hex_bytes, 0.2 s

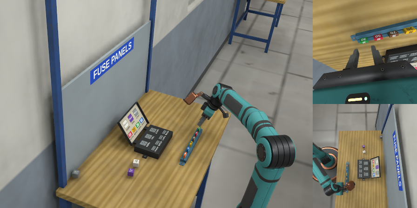R 345 1165 1640, -33 93 13, -38 0 -93, 37. Camera 2108, 5 55 84, 100 -9 0

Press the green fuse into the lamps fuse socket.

86F80892F800800800A93
